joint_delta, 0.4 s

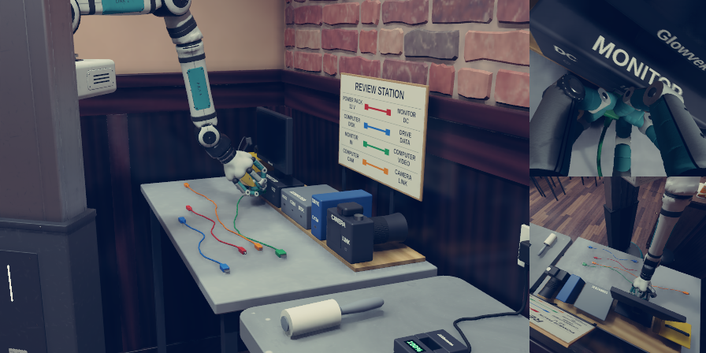R joints 28 76 91 34 -31 104, 585 -358 52, 40 -54 -74, -91 -31 -27, 12, tips 0 -14 139, 6 -3 136, 8 9 139, -3 16 140, -15 -13 141. Torso joints 872. Base. Camera -1181 -823 550, 94 24 -24, 25 -97 -1

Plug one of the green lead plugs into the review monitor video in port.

R502500501496499503488t500502499i498502499m494493494r501485492l512514491 B500500500
